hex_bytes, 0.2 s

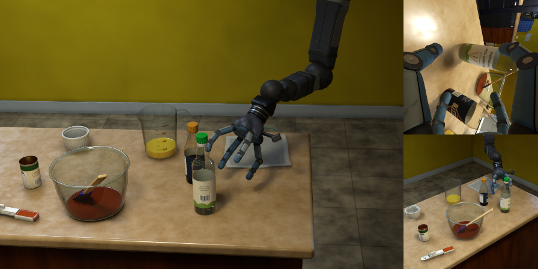R 35 981 1631, -54 54 -65, -79 -60 15, 124, tips 0 -70 147, 70 0 147, 0 70 147, -70 0 147. Camera 1998, -2 48 88, 100 4 0

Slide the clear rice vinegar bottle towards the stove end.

8198148638008008002BE800800800800800800800800800800800800
